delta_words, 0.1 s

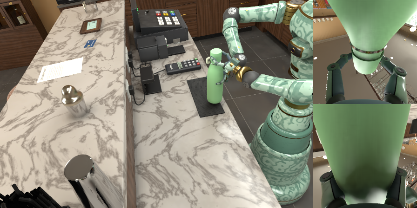R 162 616 793, -82 12 -56, 57 1 -82, 52, tips 0 -34 95, 0 29 96. L 178 495 803, -62 -30 72, -76 0 -65, 38, tips 0 27 96, 0 -21 96. Camera 768, -10 67 74, 99 15 0

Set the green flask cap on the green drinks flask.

R right 0 tipaway 0 close 15t500538488i500453475 L down 6 away 1 close 15t500464481i500543468
